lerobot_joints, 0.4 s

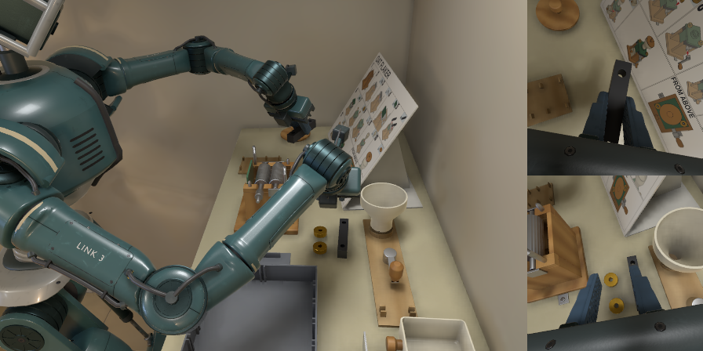R joints 60 27 -46 81 -98 77 -37, 575 -65 135, 17 65 -74, 97 -26 0, 36. L joints 89 34 -89 94 -124 100 106, 565 225 152, 38 42 -82, 75 -66 1, 19. Torso joints 411. Base. Camera 420 -754 618, 3 85 -52, 99 -8 -8
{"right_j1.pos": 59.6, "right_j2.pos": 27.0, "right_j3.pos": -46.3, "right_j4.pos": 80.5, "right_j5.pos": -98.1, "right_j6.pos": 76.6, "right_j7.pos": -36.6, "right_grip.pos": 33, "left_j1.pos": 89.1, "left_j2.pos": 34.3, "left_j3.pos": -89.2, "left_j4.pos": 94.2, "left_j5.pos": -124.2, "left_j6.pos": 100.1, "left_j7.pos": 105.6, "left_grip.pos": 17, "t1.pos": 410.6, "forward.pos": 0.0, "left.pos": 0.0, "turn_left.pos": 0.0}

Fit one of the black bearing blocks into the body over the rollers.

{"right_j1.pos": 57.8, "right_j2.pos": 25.6, "right_j3.pos": -47.4, "right_j4.pos": 71.4, "right_j5.pos": -98.9, "right_j6.pos": 73.0, "right_j7.pos": -44.5, "right_grip.pos": 33, "left_j1.pos": 94.1, "left_j2.pos": 39.1, "left_j3.pos": -86.3, "left_j4.pos": 102.5, "left_j5.pos": -120.4, "left_j6.pos": 97.0, "left_j7.pos": 91.2, "left_grip.pos": 0, "t1.pos": 411.5, "forward.pos": -0.1, "left.pos": -0.2, "turn_left.pos": 0.0}
